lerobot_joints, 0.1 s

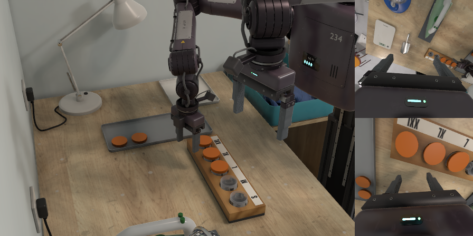R joints 94 64 -114 117 -71 -8 -41, 390 -274 887, 0 0 -100, -4 100 0, 68. L joints 145 6 -146 64 -85 66 122, 558 178 1270, 0 0 -100, 0 -100 0, 110. Torso joints 765. Base. Camera 1148 722 1774, -49 -68 -53, -81 59 -1
{"right_j1.pos": 93.7, "right_j2.pos": 63.7, "right_j3.pos": -113.7, "right_j4.pos": 116.9, "right_j5.pos": -70.7, "right_j6.pos": -7.7, "right_j7.pos": -40.9, "right_grip.pos": 62, "left_j1.pos": 144.6, "left_j2.pos": 5.9, "left_j3.pos": -145.8, "left_j4.pos": 63.8, "left_j5.pos": -84.9, "left_j6.pos": 66.5, "left_j7.pos": 121.8, "left_grip.pos": 100, "t1.pos": 764.7, "forward.pos": 0.0, "left.pos": 0.0, "turn_left.pos": 0.0}

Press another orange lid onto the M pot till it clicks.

{"right_j1.pos": 93.4, "right_j2.pos": 69.2, "right_j3.pos": -113.2, "right_j4.pos": 112.3, "right_j5.pos": -70.7, "right_j6.pos": -6.6, "right_j7.pos": -36.5, "right_grip.pos": 62, "left_j1.pos": 144.5, "left_j2.pos": 6.1, "left_j3.pos": -145.5, "left_j4.pos": 63.9, "left_j5.pos": -84.8, "left_j6.pos": 66.2, "left_j7.pos": 122.0, "left_grip.pos": 100, "t1.pos": 765.5, "forward.pos": 0.0, "left.pos": 0.1, "turn_left.pos": 0.0}
